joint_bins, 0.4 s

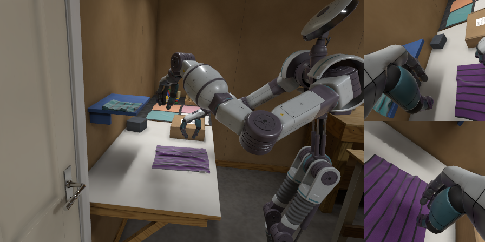R joints 44 40 -49 120 22 -85 56, 614 -124 951, 2 1 -100, 100 0 2, 23, tips 22 37 152, 30 80 154, 6 80 154. L joints 75 38 -50 99 71 -74 -5, 743 93 1190, 11 -1 -99, -59 80 -7, 35, tips 21 -30 153, 29 -88 155, 6 -84 155. Torso joints 557. Base. Camera 600 1290 1509, 5 -95 -32, -99 -7 7

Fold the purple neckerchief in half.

123 132 129 129 125 134 129 55 128 128 128 128 128 128 128 128 128 111 136 124 158 90 127 191 59 128 127 128 129 130 128 128 130 128 128 128 128 128
